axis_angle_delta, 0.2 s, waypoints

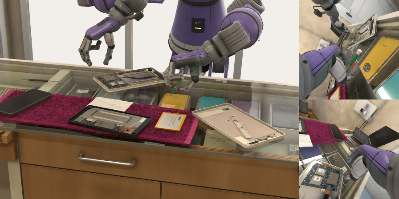R 601 -249 59, 3 -6 -100, 47 -88 7, 36, tips 15 21 124, 24 72 125, 6 73 125, -10 41 66. L 706 9 27, 36 -27 -89, 16 96 -22, 0, tips 18 -35 106, 18 -57 108, 7 -44 63, -10 -42 56. Camera 1964 187 538, -90 -18 -39, -20 98 2

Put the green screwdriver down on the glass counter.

right position: 0.0 0.0 0.0; thumb: 0.0 -0.1 0.0; index: 0.0 0.1 0.0; middle: 0.0 0.1 0.0; ring: 0.0 0.0 0.0
left position: 0.0 -0.2 -0.5; rotation: 0.45 -0.59 -0.67 7.5; gripper: 0.1; thumb: 0.1 -0.7 -0.3; index: 0.1 0.8 -0.4; middle: 0.0 0.0 0.0; ring: 0.0 0.0 0.0
